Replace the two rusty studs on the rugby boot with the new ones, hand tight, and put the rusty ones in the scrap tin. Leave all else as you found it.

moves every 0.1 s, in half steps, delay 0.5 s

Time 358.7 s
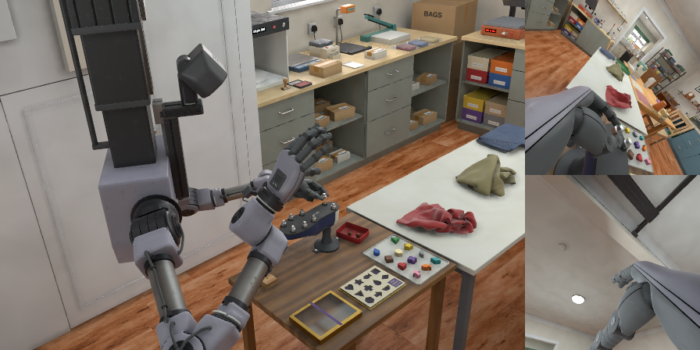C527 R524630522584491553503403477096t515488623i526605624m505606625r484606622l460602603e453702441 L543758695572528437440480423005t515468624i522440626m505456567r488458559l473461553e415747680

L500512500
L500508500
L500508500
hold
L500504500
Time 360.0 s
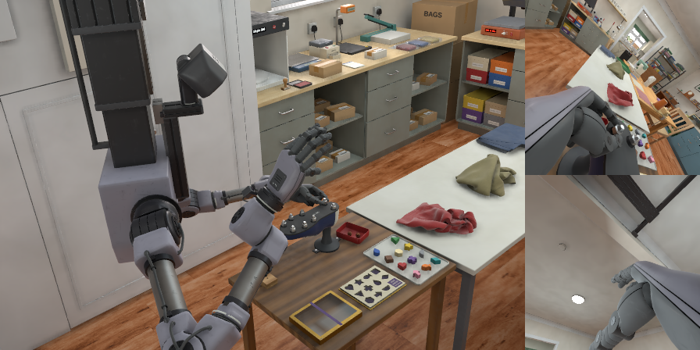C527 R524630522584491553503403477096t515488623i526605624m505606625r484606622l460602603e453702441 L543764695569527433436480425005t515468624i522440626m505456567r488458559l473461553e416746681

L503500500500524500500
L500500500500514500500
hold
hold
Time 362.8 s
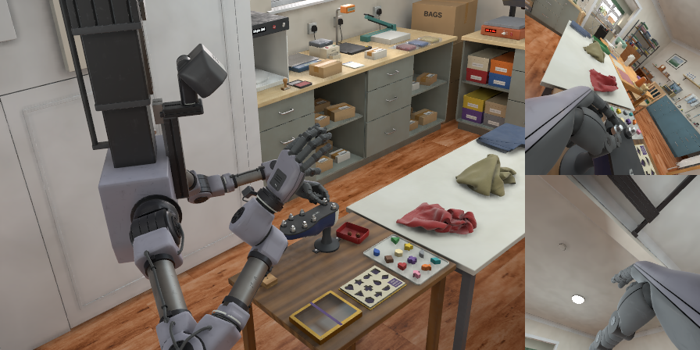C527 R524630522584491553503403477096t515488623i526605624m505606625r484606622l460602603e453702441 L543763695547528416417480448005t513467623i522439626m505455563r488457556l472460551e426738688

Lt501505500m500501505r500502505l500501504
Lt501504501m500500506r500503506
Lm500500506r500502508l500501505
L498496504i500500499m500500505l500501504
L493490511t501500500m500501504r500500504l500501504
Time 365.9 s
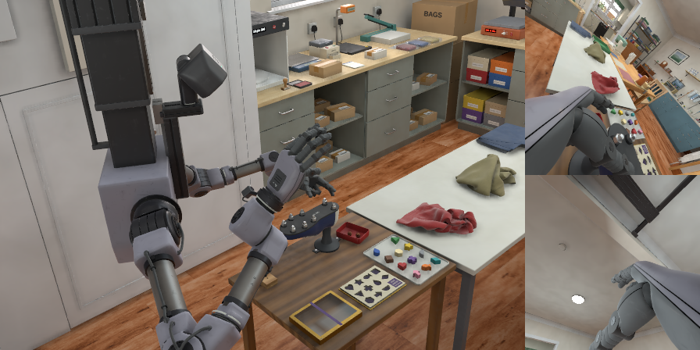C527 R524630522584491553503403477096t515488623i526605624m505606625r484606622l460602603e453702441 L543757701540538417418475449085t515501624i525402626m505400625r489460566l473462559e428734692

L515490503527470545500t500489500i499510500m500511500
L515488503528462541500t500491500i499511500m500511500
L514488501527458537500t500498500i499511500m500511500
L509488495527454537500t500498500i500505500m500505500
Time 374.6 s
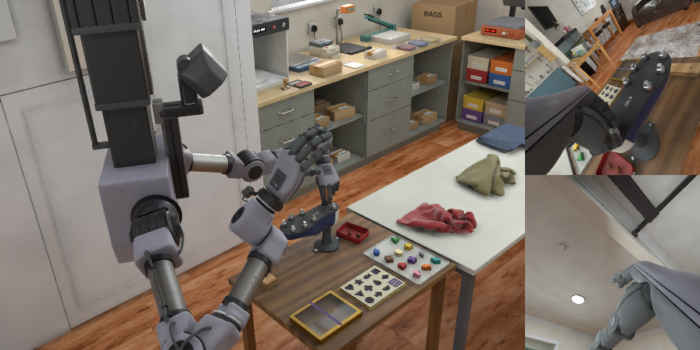C527 R524630522584491553503403477096t515488623i526605624m505606625r484606622l460602603e453702441 L544762693500600500478501597013t514470625i521442626m505441625r488457556l472460551e477710673

L497502500500414500500t501504500r500503506l501503505
L499502498500394500500t501500500r500503507l501502506
L500500497499384498500r500501506l500501504
L500500497500382497500l500500503
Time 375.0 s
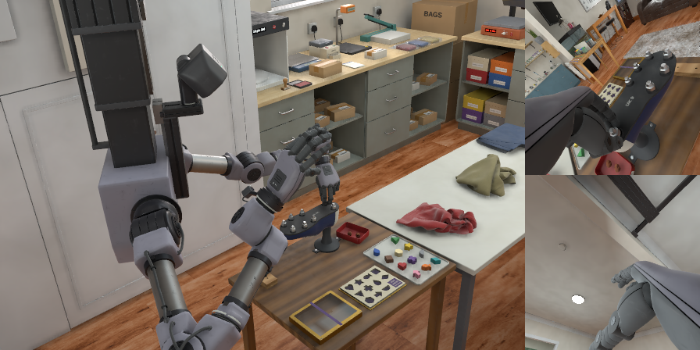C527 R525630522584491553503403477096t515488623i526605624m505606625r484606622l460602603e453702441 L544762693500600500467500594017t514471625i522439626m505438625r488457556l472460551e473715673

L500500497500378497500l500500502
L503500497500378497500r500500501
L504500499502380499500
L503500500501378502500
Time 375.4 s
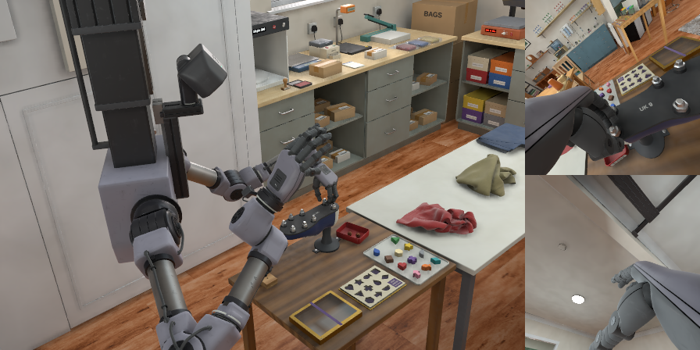C527 R524630522584491553504403477096t515488623i526605624m505606625r484606622l460602603e453702441 L544762693499600500414499551025t515473625i522434626m505434625r489460564l473462557e455735675

L503500500501380502500
L501500502501378502500
L503498500503380503500
L503498500503380503500
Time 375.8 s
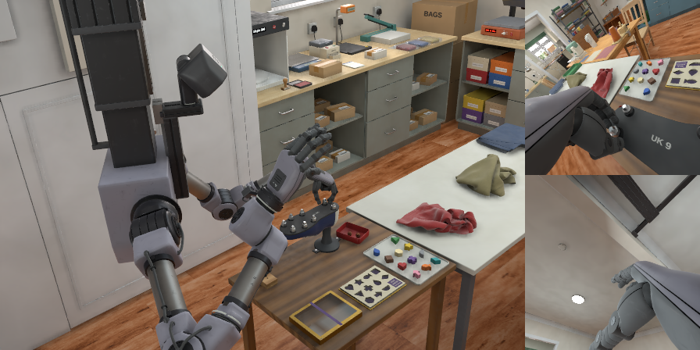C527 R524630522584491553503403477096t515488623i526605624m505606625r484606622l460602603e453702441 L544762693500600499406500466024t515473625i522434626m505434625r489460566l473462559e451746660

L503498500503378503500
L500498500503378503500
L500498500503390503500
L500498500501402502500
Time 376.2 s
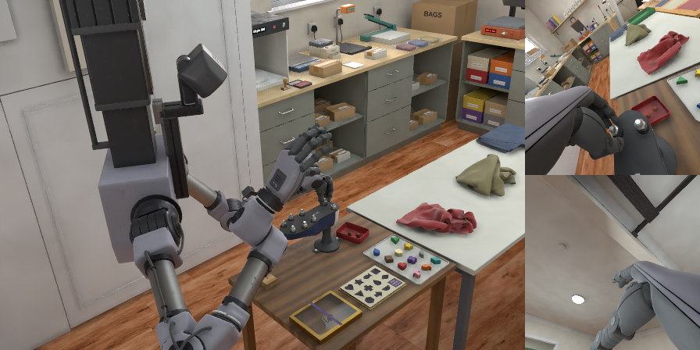C527 R524630522584491553503403477096t515488623i526605624m505606625r484606622l460602603e453702441 L544762693501600498474499404024t515473625i522434626m505434625r489460566l473462559e463743645

L498498501501432502500
L498496501501466502500
L497500500
hold
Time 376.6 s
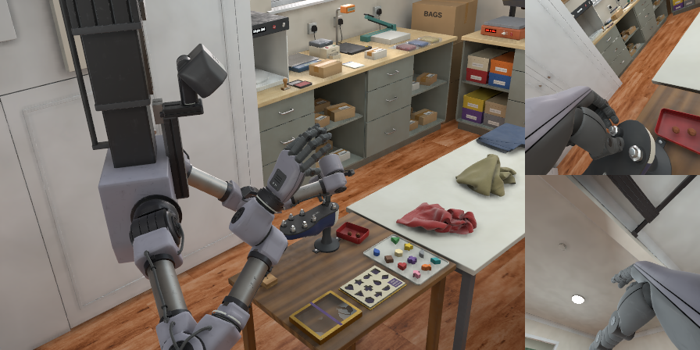C527 R524630522584491553503403477096t515488623i526605624m505606625r484606622l460602603e453702441 L545762693500600500545499411024t515473625i522434626m505434625r489460566l473462559e480725643

Lt500498500i500502500
Lt500495500i499506500m500504500
Lt500494500i499507500m500505500
Lt500494499i499507499m500505500
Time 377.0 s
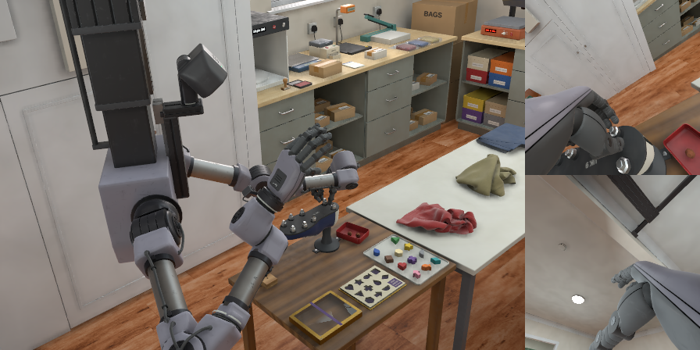C527 R524630522584491553503403477096t515488623i526605624m505606625r484606622l460602603e453702441 L544762694500600500571501429024t515473625i522434626m505434625r489460566l473462559e487712645

Lt500494499i499507499m500505500
Lt500500499i500502499m500505500
Lm500505500
Lt500497499i500503499m500501499
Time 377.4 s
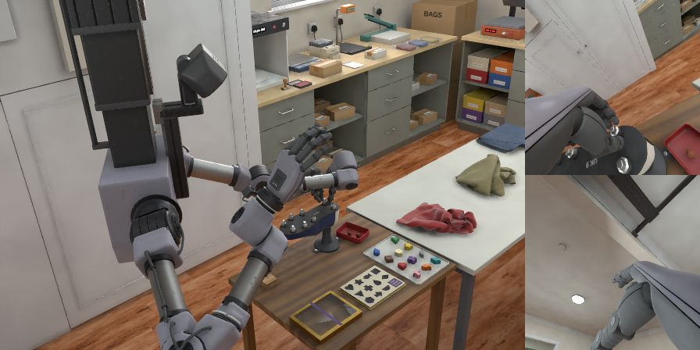C527 R524630522584491553503403477096t515488623i526605624m505606625r484606622l460602603e453702441 L544762694500600500571500429015t515468625i522439626m505437625r489460566l473462559e487712645

Lt501487497i499508498m500503498r500499499l500500499
Lt502481495i499511497m500506497r500500497l500500497
hold
L500500500499520498500m500507497r500500497
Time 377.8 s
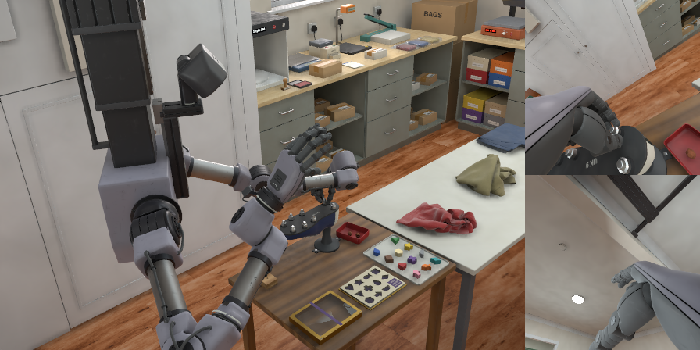C527 R524630522584491553503403477096t515488623i526605624m505606625r484606622l460602603e453702441 L544762694500600500570501429013t515469624i522440625m505442626r489460566l473462559e487712645

L502500499499550498500t502483494i499511496r500500497l500500498
L499500498500578500500t502482494i499512496m500508496l500500498
L502502499500598500500t502484494i499511496m500507496r500500497l500500498
L500500497500608500500t502482494i499512496m500508496l500499498
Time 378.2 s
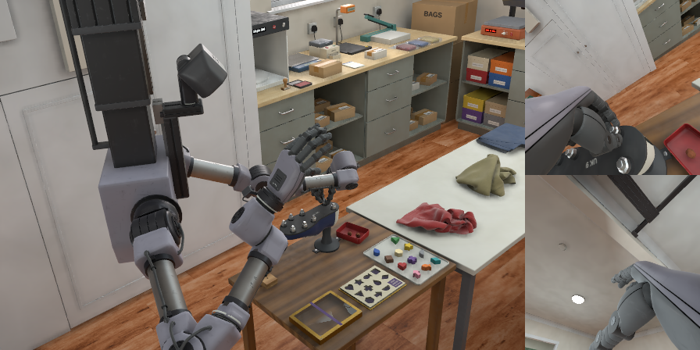C527 R524630522584491553503403477096t515488623i526605624m505606625r484606622l460602603e453702441 L545762694500600500570500428010t515466624i521441626m505442625r489460563l473462557e487712645

L499500498500610500500t502480493i499513495m500509496r500499497l500499498
L499500498500608500500t503478492i499514495l500499498
L499500498499608498500m500510495r500499498l500499498
L499500498499610498500r500499499
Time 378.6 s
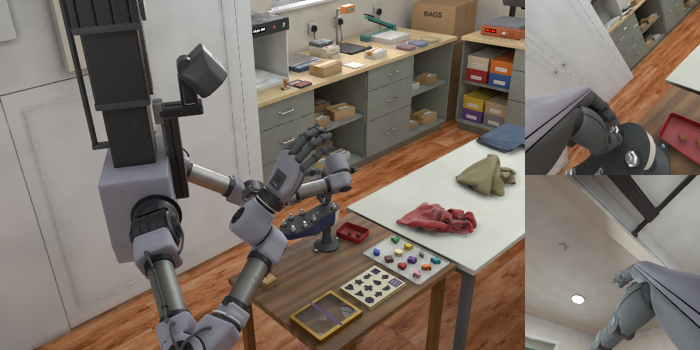C527 R524630522584491553504403477096t515488623i526605624m505606625r484606622l460602603e453702441 L545762693500600499518499402010t515466624i521441626m505442625r489460560l473462554e476730643

L499500498499612498500r500499499l500499499
L500500497500612500500
L499500498499610498500
L499500498497608500500
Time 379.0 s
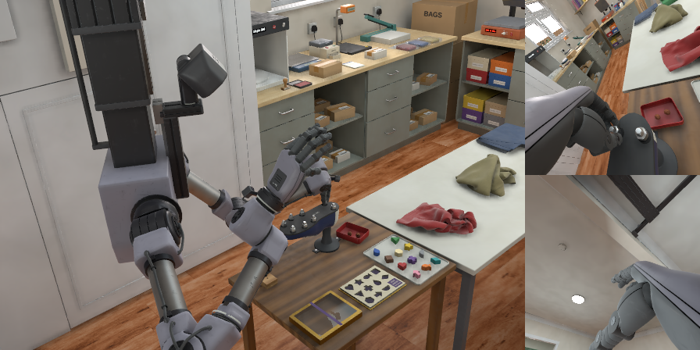C527 R524630522584491553504403478096t515488623i526605624m505606625r484606622l460602603e453702441 L544762693500600500452500412009t515466624i521441626m505442625r488459557l473461552e461744646

L499500498497610500500
L499500498497610500500
L499500498497610500500
L500500500498610501500
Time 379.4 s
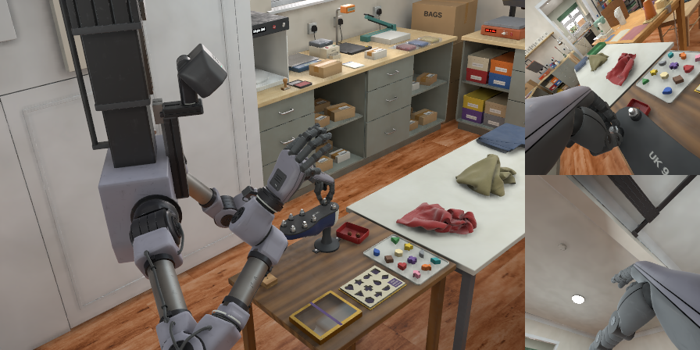C527 R524630522584491553504403477096t515488623i526605624m505606625r484606622l460602603e453702441 L544762693500600501402500482009t515466624i521441626m505442625r488458556l472460551e451746661

L500500500498608501500
L500500500500598500500
L499500498499580498500
L499500498500562500500
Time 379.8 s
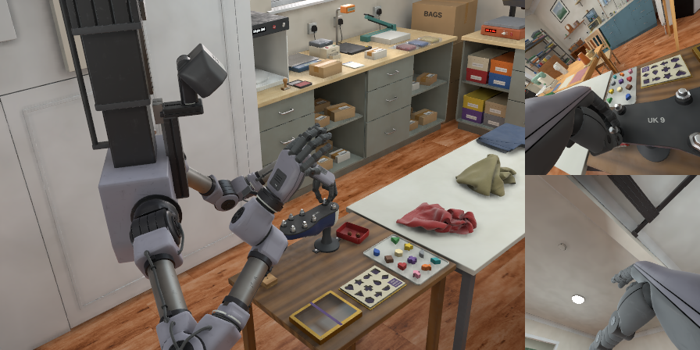C527 R524630522584491553503403477096t515488623i526605624m505606625r484606622l460602603e453702441 L544762693500600500418500557009t515466624i521441626m505442625r488458556l472460551e454735675

L499500498501536502500
L499500498501514502500m500508496r500499499
L499500498
hold
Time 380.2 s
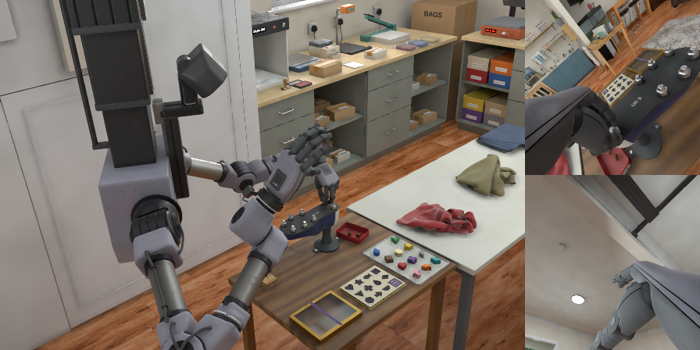C527 R524630522584491553503403477096t515488623i526605624m505606625r484606622l460602603e453702441 L544762694501600499464501593009t515466624i521442626m505442625r488458556l472460551e471717674

Lt502482494i499510496m500506497
Lt501494498i500503499m500502499
L499500498500496500500t500501500i500499500m500499500
L499500498500494500500
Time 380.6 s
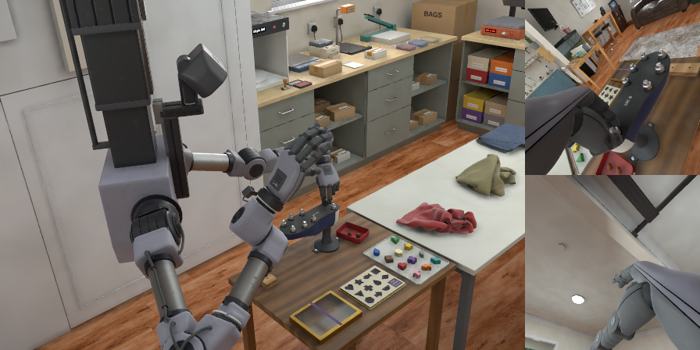C527 R524630522584491553503403477096t515488623i526605624m505606625r484606622l460602603e453702441 L544762693500600499480501598009t515467624i521442626m505442625r488457555l472460551e478708673

L500500500503492500500i500499500m500499500
Lt501499500i500498500m500499500
L501502502500490500500t501501500i500496500m500497500
L501502502500466500500t501505499i501492500m500493500r500501503l500501502
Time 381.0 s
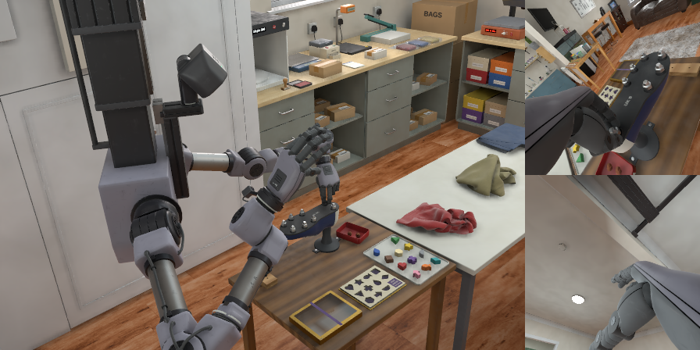C527 R524630522584491553503403477096t515488623i526605624m505606625r484606622l460602603e453702441 L544762693500600499479501598013t514469625i521441626m505441625r488457555l472460551e477709673

L498502501500438500500r500501505l500502505
L497502500500414500500t500503499r500501505l501502506
L499502498500396500500t500499500i500499499r500501505l500501505
L500500497500384500500t500499500r500501505l500500503
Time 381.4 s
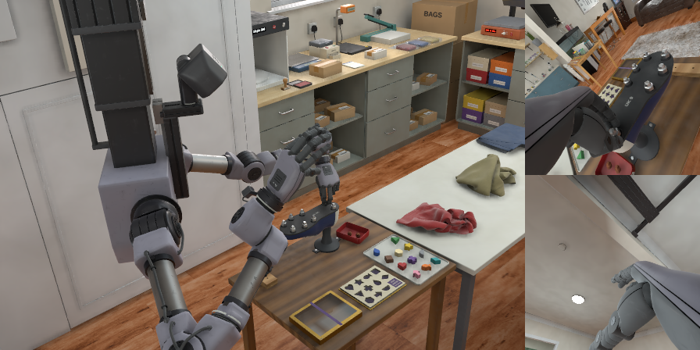C527 R524630522584491553503403477096t515488623i526605624m505606625r484606622l460602603e453702441 L544762693500600499472501596017t515471625i522438626m505439625r488457555l472460551e476712673

L500500497499380498500r500501505l500500502
L503500497500380497500r500501503
L504500499502380499500
L503500500502376499500
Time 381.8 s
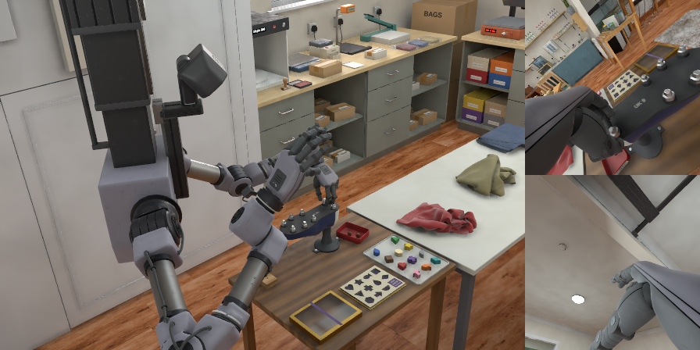C527 R524630522584491553504403477096t515488623i526605624m505606625r484606622l460602603e453702441 L544762693499600500420499560025t515473624i522433625m505434625r489459562l473462558e459730676

L501500502501378502500
L501500502501378502500
L503498500501378502500
L502500499503378503500
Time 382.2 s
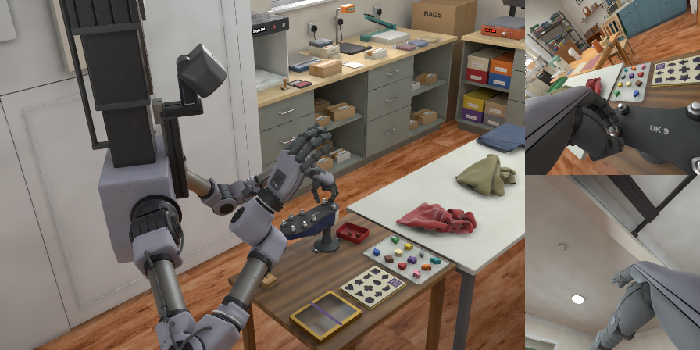C527 R524630522584491553503403477096t515488623i526605624m505606625r484606622l460602603e453702441 L544762693500600499401500488025t515473624i522433625m505433625r489460566l473462559e450744665

L503500500503378503500
L503498500503380503500
L503498500503380503500
L500498500503390503500
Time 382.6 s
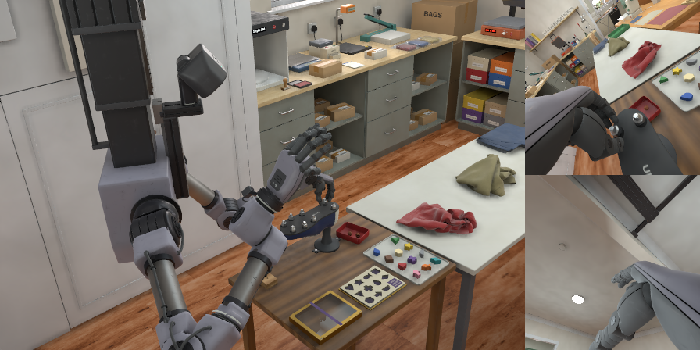C527 R524630522584491553503403477096t515488623i526605624m505606625r484606622l460602603e453702441 L544762693501600498444499417025t515473624i522433625m505433625r489460566l473462559e459745648

L500496500500404503500
L498496501500434503500
L497496503501466502500
L497502500
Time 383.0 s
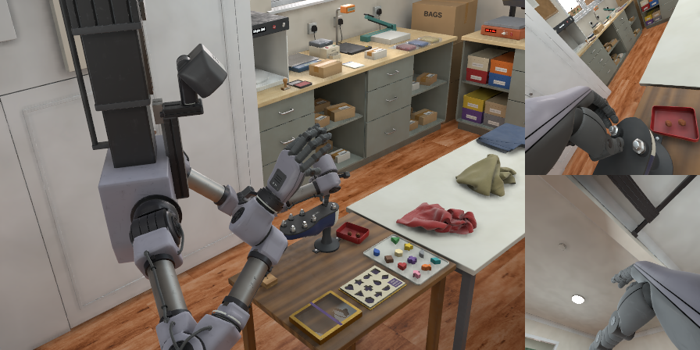C527 R524630522584491553503403477096t515488623i526605624m505606625r484606622l460602603e453702441 L545762693501600499537499407025t515473624i522433625m505433625r489460566l473462559e476731643

hold
Lt500501500i500498500
Lt500497500i500502500m500503500
Lt500496500m500504500
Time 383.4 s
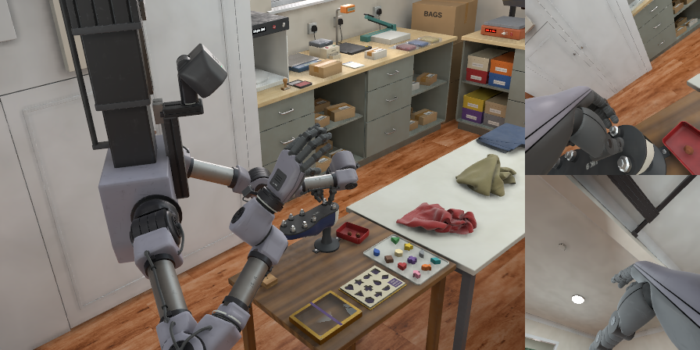C527 R524630522584491553503403477096t515488623i526605624m505606625r484606622l460602603e453702441 L544762694500600500571500429025t515473624i522433625m505433625r489460566l473462559e487713645

Lm500504500
Lt500497500i500503500m500504500
Lt500497500i500503500m500504500
Lt500497500m500504500
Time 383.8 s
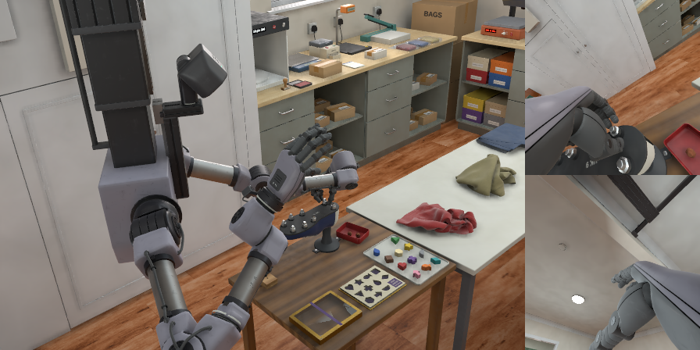C527 R524630522584491553503403477096t515488623i526605624m505606625r484606622l460602603e453702441 L544762694500600500570500429025t515473624i522433625m505434625r489460566l473462559e487712645

Lt500497500i500503500m500504500
Lt500502500i500503500m500499500
Li500503501m500499500
Li500504500
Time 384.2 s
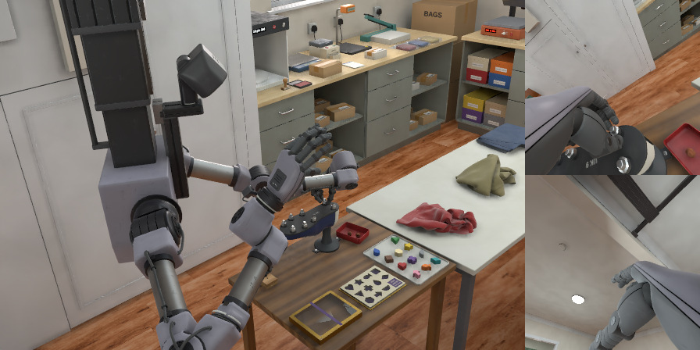C527 R524630522584491553503403477096t515488623i526605624m505606625r484606622l460602603e453702441 L544762694500600500570500429015t515468624i522437625m505440625r489460566l473462559e487712645

Lt500493499i500501499m500504499
Lt501485496i500504497m500507497r500500497l500500498
Lt502481494i499507497m500509496
Lt502485495i499507498m500507497r500500497l500500497
L500498500500520500500r500500497
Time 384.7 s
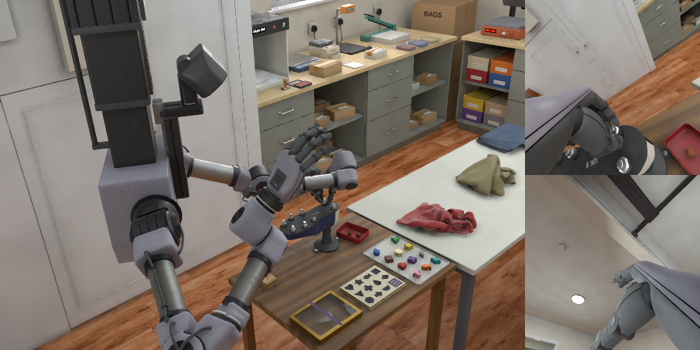C527 R524630522584491553503403477096t515488623i526605624m505606625r484606622l460602603e453702441 L544762694500600500570500429015t515470624i522440626m505440625r489460566l473462559e487712645

L500500500500550500500l500500498
L500500500499578498500r500500497l500500498
L500500500499596498500t501486496m500507497r500499497l500500498
L502500499502606499500t501484494i499508497m500508496l500499498
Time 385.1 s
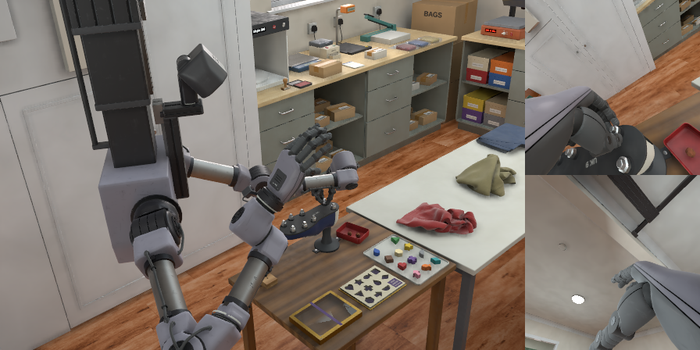C527 R524630522584491553503403477096t515488623i526605624m505606625r484606622l460602603e453702441 L545762694500600500569500428010t515466624i522440625m505442625r489460563l473462556e487712645

L502500499502610499500t501482494i499509497m500509496r500499498l500499498
L502500499500612500500t501480492i499510496m500510495r500499498l500499498
L500500500500612500500
L499498498499610498500m500510496r500499499l500499499
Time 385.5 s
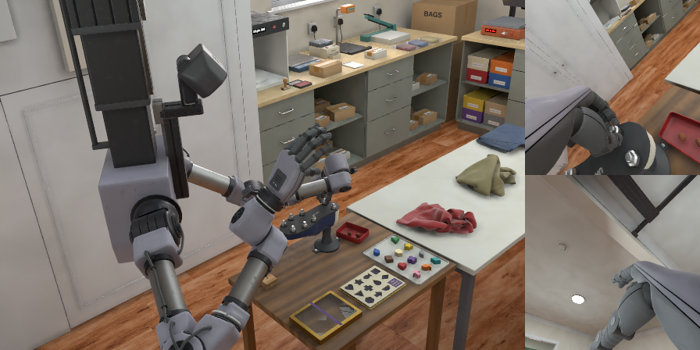C527 R524630522584491553504403478096t515488623i526605624m505606625r484606622l460602603e453702441 L544762693500600499519499402010t516466624i522440625m505442625r488459559l473462554e476730643

L499498498499610498500i499509497r500499499l500499499
L502498499500612500500
L502500499500610500500
L500500497499608498500
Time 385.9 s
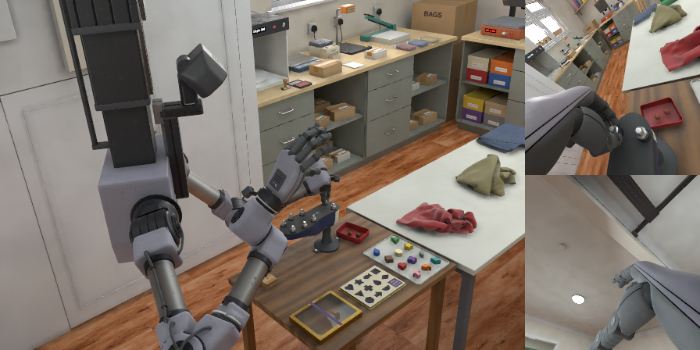C527 R524630522584491553504403478096t515488623i526605624m505606625r484606622l460602603e453702441 L544762693499600500451499413009t515466624i522441624m505442624r488458557l473461552e461744646

L499500498497610500500
L499500498497612500500
L499500498497612500500
L499500498497610500500
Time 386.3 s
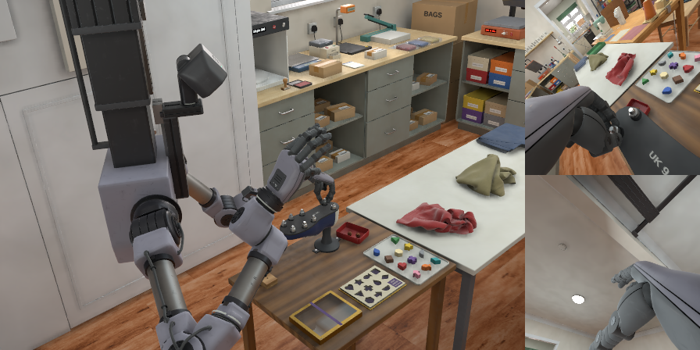C527 R524630522584491553504403477096t515488623i526605624m505606625r484606622l460602603e453702441 L544762693499600501404499473009t515466624i522441625m505442625r488457556l472460551e451745661

L499500498498608501500
L499500498499598498500
L499500498499582498500
L499498498500564500500
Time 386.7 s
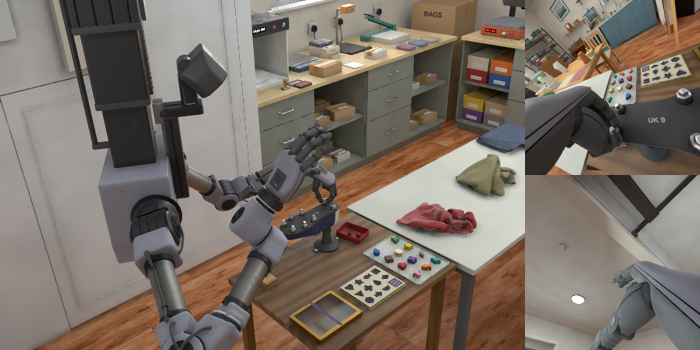C527 R524630522584491553503403477096t515488623i526605624m505606625r484606622l460602603e453702441 L544762694500600500418500557009t515466624i522441625m505442625r488457556l472460551e454735675

L497498497501538502500
hold
hold
hold
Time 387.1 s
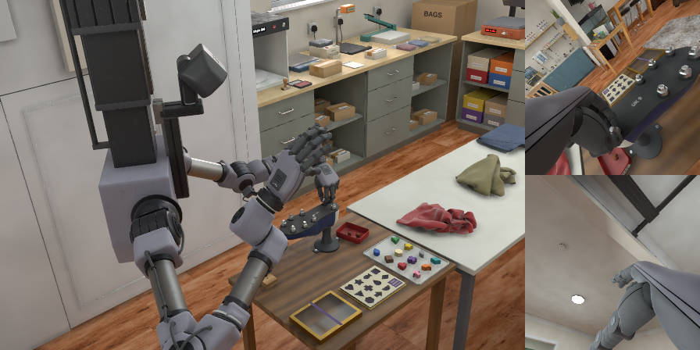C527 R524630522584491553503403477096t515488623i526605624m505606625r484606622l460602603e453702441 L544762694501600499469501595009t515466624i522441625m505442625r488457556l472460551e471717674

Lt503484495i500505498m500507496
L500500497501496502500t501494499i500502500m500503499
L500500497501494502500t500501500i500499500m500499500
L500500500500494500500
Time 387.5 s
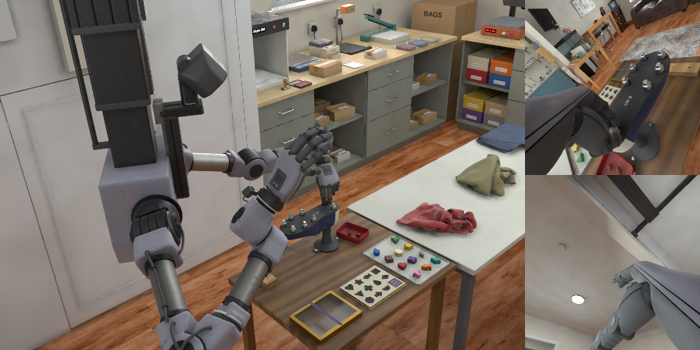C527 R524630522584491553503403477096t515488623i526605624m505606625r484606622l460602603e453702441 L544762693500600499480501598009t514467624i521442624m505442625r488457556l472460551e477709673

L500500500500494500500i500498500m500499500
L501502502502488499500t500499499m500499500
L501502502503466500500t500502499i500497500m500497500
L500502500501440502500t501504500i500495500m500493500r500501503l500501502
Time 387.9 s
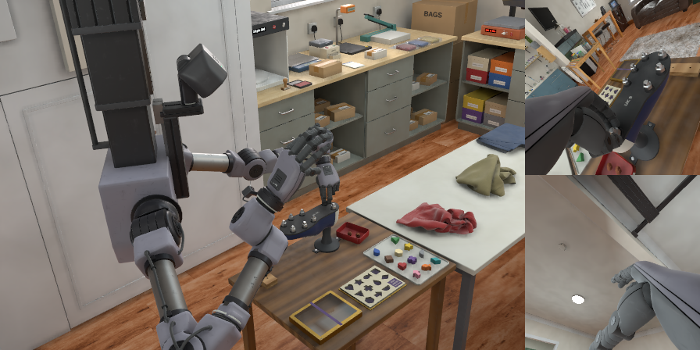C527 R524630522584491553503403477096t515488623i526605624m505606625r484606622l460602603e453702441 L544762693500600499479501598012t514469624i521442625m505442625r488457556l472460551e477709673

L497502500500414500500i500495500r500501505l500501504
L499502498499394498500t501502501r500501505l500501504
L500502497499382498500i500498501r500501506l500501505
L502500496499380498500t500499500r500501505l500501504
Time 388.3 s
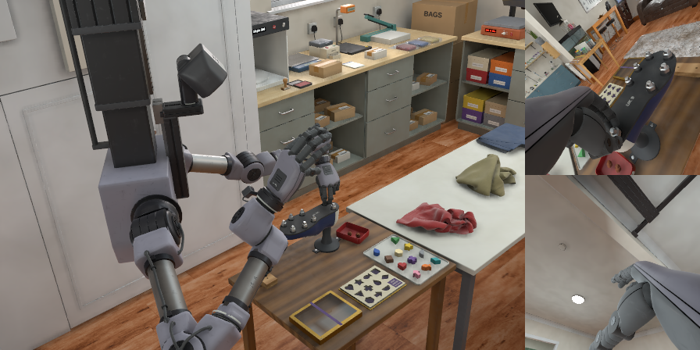C527 R524630522584491553503403477096t515488623i526605624m505606625r484606622l460602603e453702441 L544762693500600500462500593016t514470624i522439625m505439625r488457556l472460551e473716674

L503500497499380498500r500501504l500501504
L503500500500376500500
L503500500503378500500
L503500500503380500500
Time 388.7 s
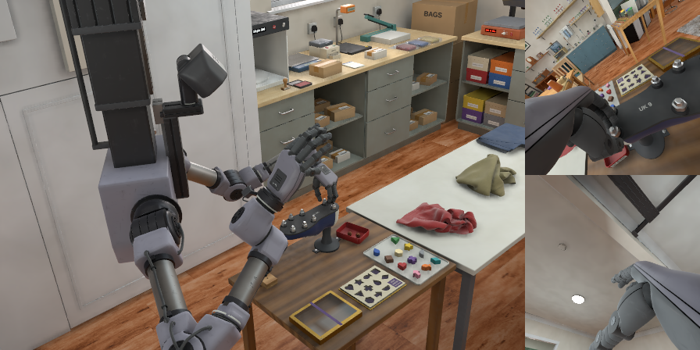C527 R524630522584491553504403477096t515488623i526605624m505606625r484606622l460602603e453702441 L544762693499600500409499542024t515473624i522434625m505434625r489459563l473462557e455735675

L503500500501378502500
L501500502501380502500
L503500500503378503500
L503500500503380503500
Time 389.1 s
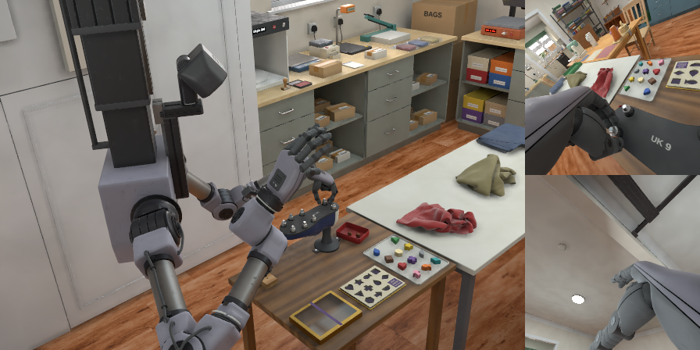C527 R524630522584491553503403477096t515488623i526605624m505606625r484606622l460602603e453702441 L544762693500600499406499467024t515473624i522434626m505434625r489460566l473462559e451746661

L503498500503378503500
L501498502503380503500
L501496502501388504500
L500496500500402503500
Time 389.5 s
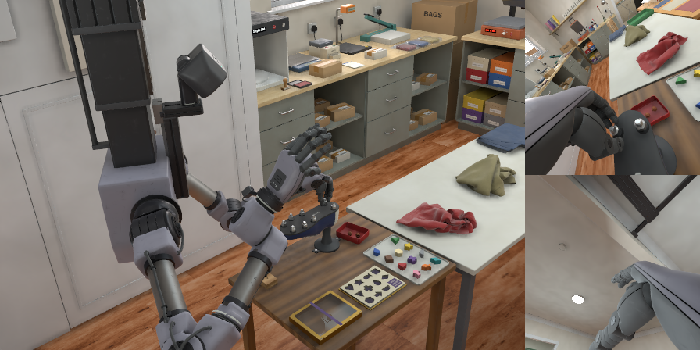C527 R524630522584491553503403477096t515488623i526605624m505606625r484606622l460602603e453702441 L544762693501600498463499407024t515473624i522434626m505434625r489460566l473462560e463743645

L497496500501430502500
L497498500501466502500
hold
hold
